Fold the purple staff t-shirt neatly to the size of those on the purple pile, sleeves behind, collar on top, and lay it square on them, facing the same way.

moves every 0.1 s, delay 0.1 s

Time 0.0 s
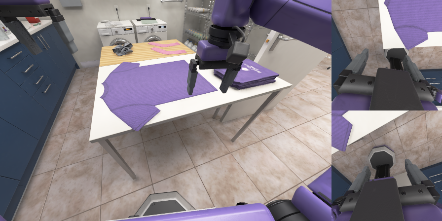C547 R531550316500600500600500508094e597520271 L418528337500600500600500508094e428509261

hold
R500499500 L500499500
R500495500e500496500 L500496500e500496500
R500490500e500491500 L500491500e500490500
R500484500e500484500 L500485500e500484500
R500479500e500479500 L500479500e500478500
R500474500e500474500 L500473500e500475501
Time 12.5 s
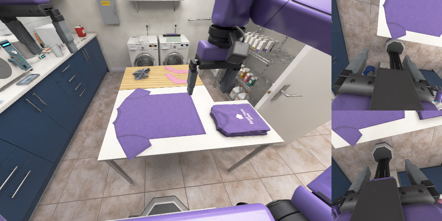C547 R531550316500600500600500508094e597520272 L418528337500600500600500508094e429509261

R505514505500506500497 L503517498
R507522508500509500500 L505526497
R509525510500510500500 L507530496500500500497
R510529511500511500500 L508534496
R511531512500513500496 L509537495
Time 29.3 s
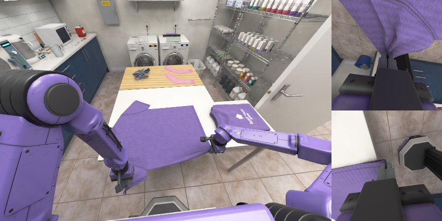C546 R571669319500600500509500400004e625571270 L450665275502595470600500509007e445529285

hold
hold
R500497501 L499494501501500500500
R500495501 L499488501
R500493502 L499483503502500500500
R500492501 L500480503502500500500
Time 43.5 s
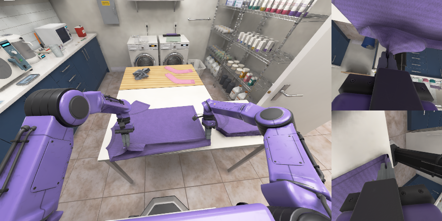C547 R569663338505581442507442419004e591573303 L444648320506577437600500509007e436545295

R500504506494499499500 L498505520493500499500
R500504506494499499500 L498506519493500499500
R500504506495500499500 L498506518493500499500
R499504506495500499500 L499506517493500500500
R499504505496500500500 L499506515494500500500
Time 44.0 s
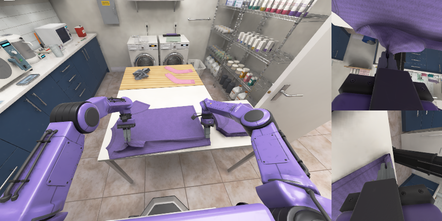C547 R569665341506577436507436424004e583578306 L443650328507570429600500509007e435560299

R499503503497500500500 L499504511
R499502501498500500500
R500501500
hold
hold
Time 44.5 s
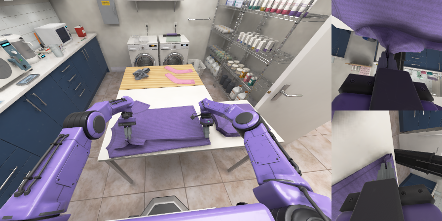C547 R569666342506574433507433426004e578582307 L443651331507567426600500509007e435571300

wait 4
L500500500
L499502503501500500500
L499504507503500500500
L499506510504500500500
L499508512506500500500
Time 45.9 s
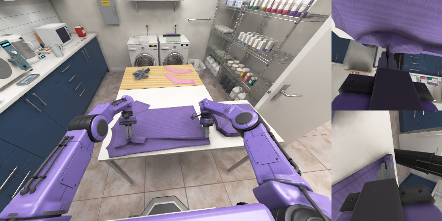C547 R569666342506574433507433426004e577583307 L442655338506574433600500509007e436575300

L499511513509501501500
L499511512508500501500
L499511511508500501500
L499510509507500501500
L499509508506500501500
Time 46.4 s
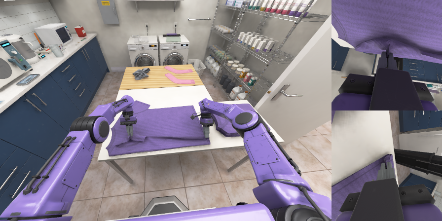C547 R569666342506574433507433426004e577583307 L442660343505581442600500509007e436577300

hold
L499503503503500500500
hold
hold
hold
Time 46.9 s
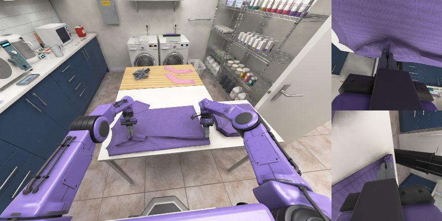C547 R569666342506574433507433426004e577583307 L441662344505584446600500509007e437576300

hold
R500500500502500500510 L500500500500500500517
R500499500504500500520 L500500501500500500540
R500499501506500501500 L500500502
R500499501506500501507 L500499502500500500514
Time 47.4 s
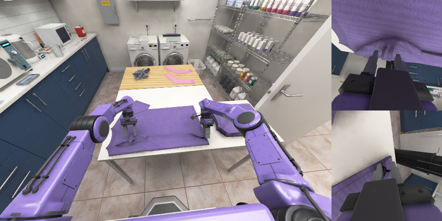C547 R569666342506575435506434425024e579582307 L441662344505584446600500509045e437576300

R500500503508500501500 L500499504502500500500
R500501504510500501507 L500499505505500501512
R499501505512500501500 L500499507507500501500
R499501506512500501500 L500498507507500501500
R499500505509500501500 L499498506506500501500
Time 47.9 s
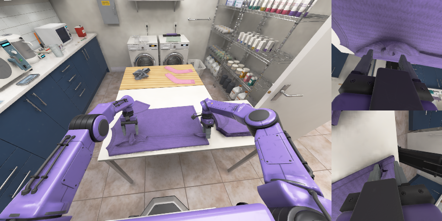C547 R569666343505583445507445417038e586577305 L441661346504586450600500509071e437574300

R499500503
hold
hold
L500500500
hold
R500500500 L501500499500500500490
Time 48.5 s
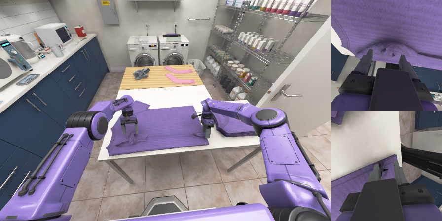C547 R569666345505586450508450414038e589575304 L441661347504588454600500509071e437571300

R500501501502500501500 L501498494503500500500
R499501503505500501500 L502497487507500500480
R500501505507500501500 L502496481511500501500
R500501506508500501500 L502496476513500501487
R500502507509500501500 L502496473515500502500
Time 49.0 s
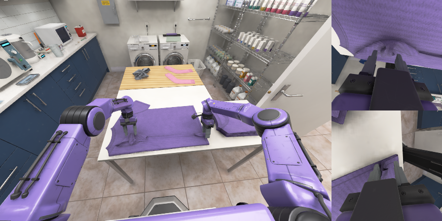C547 R569666345504588453508453412038e591575303 L442661344504591458600500509049e438562299

R499502509509500501500 L502498472516500502488
R498502511510500501500 L502501470517500502500
R498501512510500501500 L502505469517500501489
R499501513511500501500 L502508470517500501500
R499500514511500501500 L502511473516500502500
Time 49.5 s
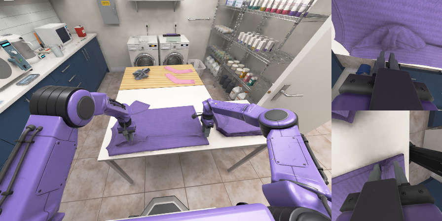C547 R569667349503593464508464407038e594574301 L443661334502598479600500509014e442541293

R498500515512500501500 L501512480513500502500
R498500517512500501500 L501513487510500501500
R497500520512500501500 L500514493507500501500
R497500522512500502500 L500515496505500500500
R497500524513500502500 L500515498
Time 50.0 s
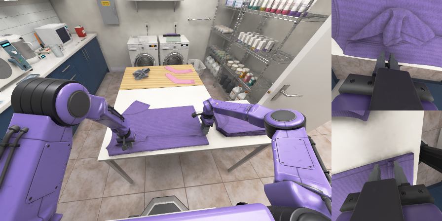C546 R568667355502598479509479403038e597573300 L443665326500600496600500509014e444536290

R498500524513500502500 L500513500503500500500
R498499523513500501500 L500509508
R498499522512500501503 L499505516
R498497519 L498501523502500500500
R498494518 L497500526
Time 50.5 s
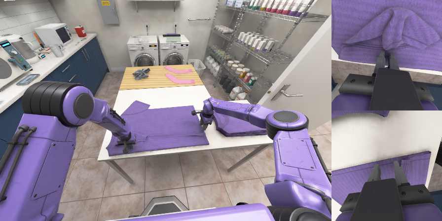C546 R567667364500600496509496401041e598573299 L443670328500600500600500509014e444539292

R498490516 L497500526
R498486515501500500503 L497500527501500500497
R499483513 L497499527
R499480512 L497499526501500501500
R499479510 L497499527
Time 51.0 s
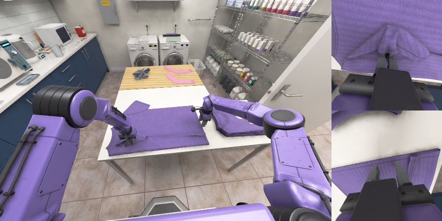C547 R567663371500600500509500400044e596573300 L442670338500600501600500509011e443543294

R499479509500500500503 L497500526502500500500
R499479508 L497499527
R499481507 L497499527502500500500e501514505
R499487504 L497499527
L498500527
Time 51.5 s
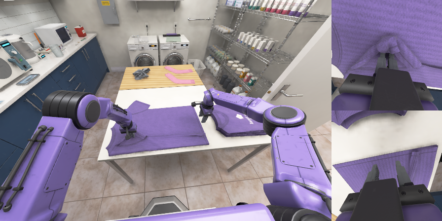C547 R566656374500600500509500400047e594569301 L441670347500600503600500509011e443548296

R500497501 L498500527501500500500
L497500527
L496499527502500500500
L496499526
L497499526504500501500
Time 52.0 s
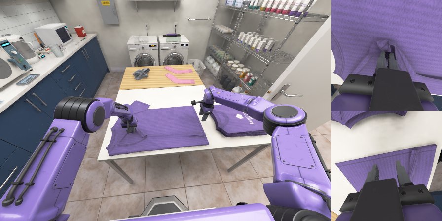C547 R566653375500600500509500400047e594569301 L440670358500600504600500509011e442555298

L498498526506500501500
L498498526508500501500
L498498526509500501500
L498498526509500501500
L497498526510500501500
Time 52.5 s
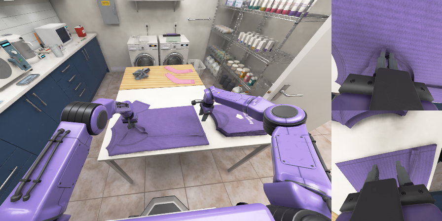C547 R566653375500600500509500400047e594569301 L439669368499600510600500509011e442560299

L497498525509500501500
L497496525509500501500
L498488522508500500500
L499480518507500500500
L499473515506500500500
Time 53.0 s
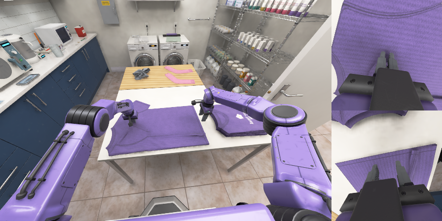C547 R566653375500600500509500400047e594569301 L438668379498597523600500509011e442564299

L499470513505500501500
L499468514504500501500
L499470513504500501500
L499478510
L499487505
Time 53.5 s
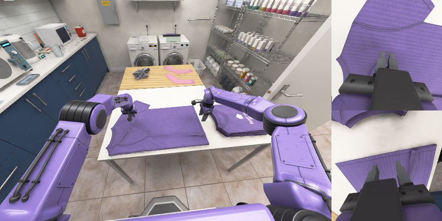C546 R566653375500600500509500400047e594569301 L438657385497596529600500509011e442558298

hold
hold
hold
hold
R494499497 L494499496499503500503
R487498494500499500500 L487498491499506500505
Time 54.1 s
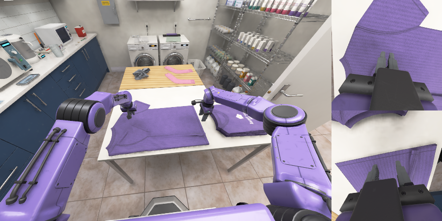C547 R566653375500600500509500400047e594569301 L438653386497595531600500509011e442556298

R480497491 L480497487498509501500
R475496490500498500500 L475496484498511501503
R471495488500498500500 L473496482497513502500
R469495488500498500500 L470496480497514502503
R466495486500498500500 L468496478496516502500
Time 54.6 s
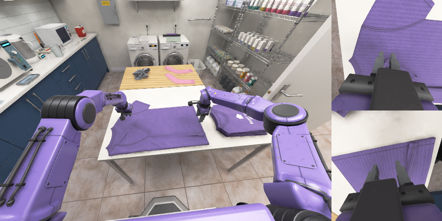C546 R559652372500600500511500401047e593567302 L431652382499596529600502498019e436552297

R465494485500498500500 L466495477496516502503
R462494484500497500500 L464494476496517502500
R460493484500497500503 L462494475496518503504
R459494483500497500500 L461494473496519503500
R458493482500497500500 L460494473496520503503
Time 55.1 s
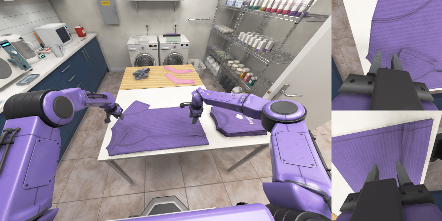C547 R545650367500600500514500401050e590565303 L417650373502597524597504476029e424546294

R457494482500497500500 L458494472496520503500
R456493482500497500500 L457494472495520503504
R455493482499497500500 L456493471495520503500
R455493482500497500500 L456494471495520503503
R456493481500497501500 L457493471495520503500
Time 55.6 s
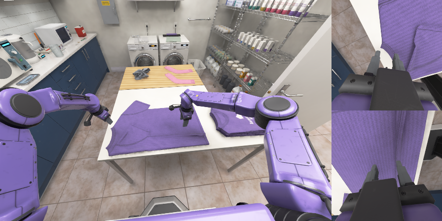C547 R528648360501600500518500402050e584563305 L401648362504598518586506450036e411542288

R456493481500497501500 L457494471495520503504
R456493481500497501500 L457493471496520503500
R457494482500497500500 L457494472496520503503
R457494482500497500500 L458494472496520502500
R458494483500497500500 L459494473495519502503
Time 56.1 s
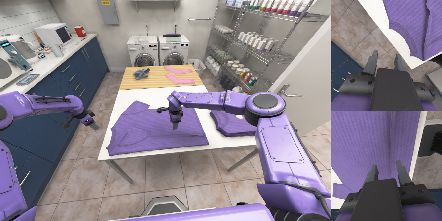C547 R512645354500600500521500402050e575561308 L385646353504599512571506430046e399540280

R460494484500497500500 L461494474496518503500
R462494484500497500500 L462494475496517503503
R464494485 L465495476496517503500
R466494485500498501503 L466495478496516502500
R468495487500498500500 L468495479497515502500
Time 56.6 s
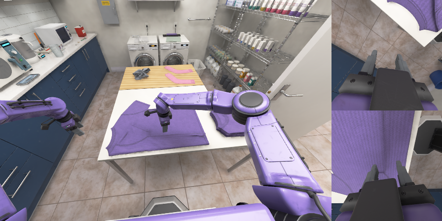C547 R495643347500600500526500403050e565560309 L368643342503600505549503413052e391541273

R471496488500498500500 L470495481497513502504
R474496489500498500500 L474496483497512502500
R477496490 L478496485497510502500
R484497493 L485497490498507501500
L491498494499504501500
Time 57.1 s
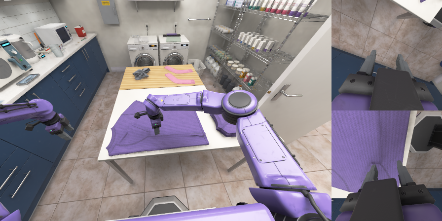C546 R485641342501600500528500404053e557560309 L358641335501600501534501406056e386542269

R497500499
hold
R500500500500499500500 L501500500
hold
hold
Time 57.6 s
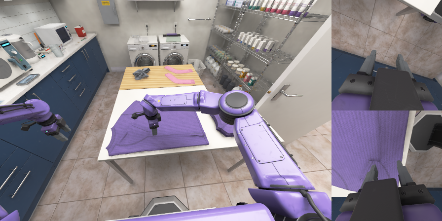C547 R481641341500600500528500404053e555561309 L355641333500600500529500404056e385542268

hold
L500500500
R501500500 B501500496
B502500488
B503500478
L502500502 B504500469
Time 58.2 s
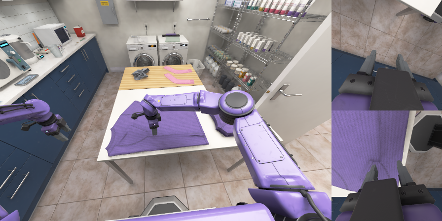C546 R481641341500600500529500404053e555560309 L355641333500600500529500404056e385542269

B506500460
R502500500 B507500452
B508500445
L501500501 B509499439
B510499432
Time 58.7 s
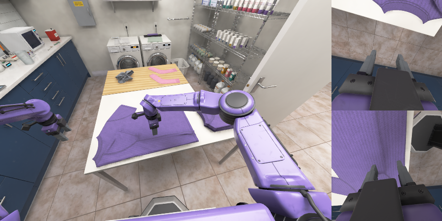C547 R482641341500600500529500404053e555560309 L355641333500600500529500404056e385542268

R502500501 L502499501 B510499426
B511499422
B512499419
R501500500500501500500 B513499416
B513499414
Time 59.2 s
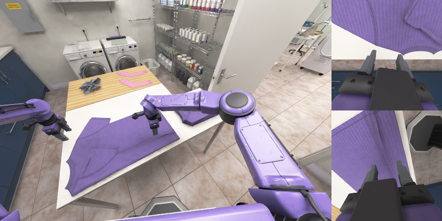C547 R482641341500600500529500404053e558560308 L355641333500600500529500404056e387542272

B513499412
B512499413
L501499500 B512499414
B512499416
B512499419
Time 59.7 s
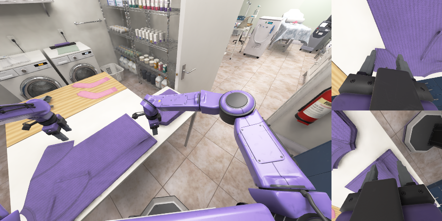C547 R482641341500600500528500404053e555560309 L355641333500600500529500404056e385542268

B511499423
B511499428
B510499434
B509499441
L499500498 B507499448
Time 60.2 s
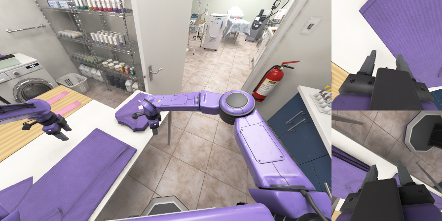C547 R482641341500600500528500404053e555560309 L355641334500600500529500404056e385542268

B506499455
R499499499 B505499463
B504499472
L499500499 B503499481
R499500499500499500500 B502499490
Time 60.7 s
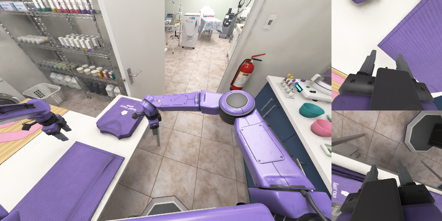C547 R482641341500600500528500404053e555560309 L355641333500600500529500404056e385542268

R498500499 L498500498 B502500500
B505500510
B510500521
L499500500 B516500532
R499501501 L499501500 B522500544
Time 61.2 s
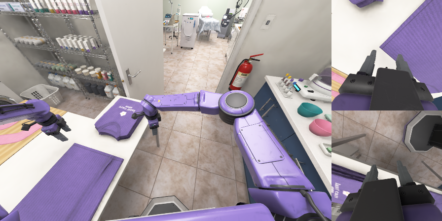C546 R481641342500600500529500404053e553561311 L354641333500600500529500404056e384542268

B527501553
R498500500 B531501563
R498500500 L498501499 B535502570
B539503577
B541503582
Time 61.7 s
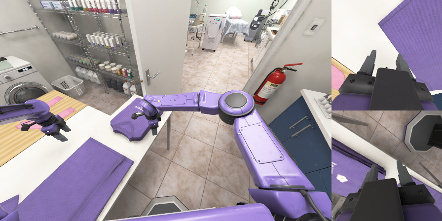C546 R481641341500600500529500404053e554561309 L354641333500600500529500404056e384542268

L499501500 B543504585
R499500500 B545504587
B546504588
L499500499 B545504586
B544504586
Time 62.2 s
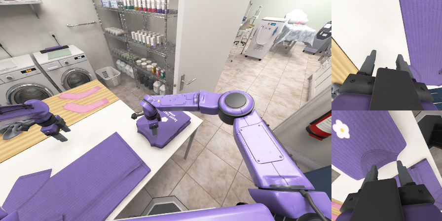C547 R481641341500600500529500404053e551561313 L354641332500600500529500404056e383542266

B543504582
B541504577
B538503571
B534503563
L501499500 B530502555
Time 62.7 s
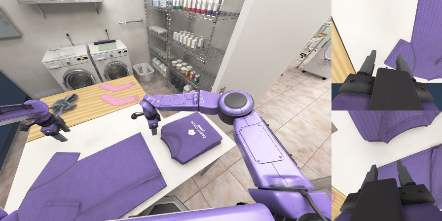C547 R481641341500600500529500404053e554561309 L354641332500600500529500404056e385542267

B526502547
R502499499 B521502537
L502499500 B515501528
B509501517
R503499499 L503498501
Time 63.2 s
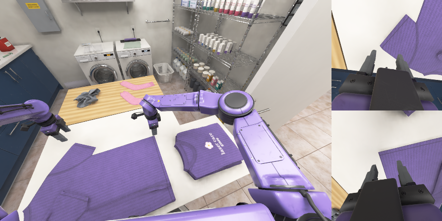C547 R481641341501600500529500404053e555561308 L354641332500600500529500404056e385542267

hold
hold
hold
hold
hold
